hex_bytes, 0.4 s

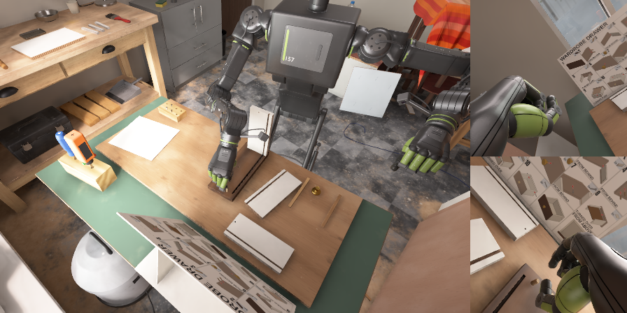R -19 701 504, -3 100 -7, -32 -8 -94, 9, tips 18 30 106, 18 64 107, 7 43 73, -10 40 64, -22 39 58. L 405 490 382, -33 86 -39, 56 51 66, 0, tips 35 -65 102, 20 -42 64, 5 -40 64, -10 -38 59, -22 -38 55. Base. Camera 1594, 1 74 67, 100 -1 0

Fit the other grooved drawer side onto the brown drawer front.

80481866B800800800E7A8008008008008008008008008008007FD816801804812800800800800800800FFF800800800800800800800800800800800800800800800800800800
